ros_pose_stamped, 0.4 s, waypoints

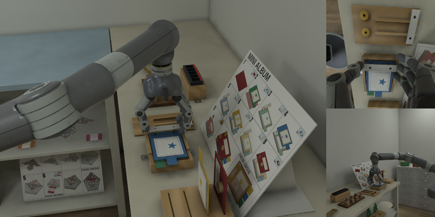R 647 299 73, 1 0 -100, 99 15 1, 90, tips 0 -58 176, 30 50 178, 0 55 178, -30 49 178. Base. Camera 662 -726 746, -1 86 -52, 100 0 -3
pose: {position: {x: 0.6472, y: 0.2994, z: 0.0726}, orientation: {x: 0.653, y: 0.757, z: 0.006, w: 0.003}}
gripper: {position: 0.0905}
thumb: {thumb_x: 0.0000, thumb_y: -0.0584, thumb_z: 0.1757}
index: {index_x: 0.0303, index_y: 0.0504, index_z: 0.1782}
middle: {middle_x: 0.0000, middle_y: 0.0554, middle_z: 0.1781}
ring: {ring_x: -0.0303, ring_y: 0.0492, ring_z: 0.1780}
base: {forward: 0.0000, left: 0.0000, turn_left: 0.000}

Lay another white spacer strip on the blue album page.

pose: {position: {x: 0.6469, y: 0.2993, z: 0.0624}, orientation: {x: 0.653, y: 0.757, z: 0.005, w: 0.003}}
gripper: {position: 0.0758}
thumb: {thumb_x: 0.0000, thumb_y: -0.0558, thumb_z: 0.1757}
index: {index_x: 0.0303, index_y: 0.0511, index_z: 0.1782}
middle: {middle_x: 0.0000, middle_y: 0.0509, middle_z: 0.1781}
ring: {ring_x: -0.0303, ring_y: 0.0501, ring_z: 0.1780}
